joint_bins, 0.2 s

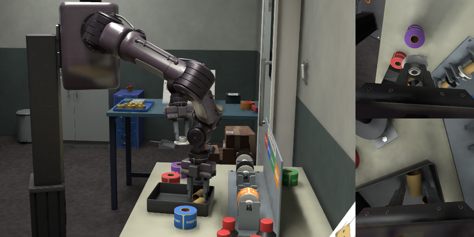R joints 62 35 -105 92 -61 -24 -85, 383 -153 24, -2 -3 -100, 75 -66 1, 44. L joints 75 51 -101 113 -55 -7 56, 396 106 162, 1 -34 -94, 100 -1 1, 27. Torso joints 919. Base. Camera -69 -1638 614, 24 95 -20, 97 -25 0

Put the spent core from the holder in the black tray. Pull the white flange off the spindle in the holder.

130 130 129 133 124 128 131 103 128 128 128 128 128 128 128 0 128 128 128 128
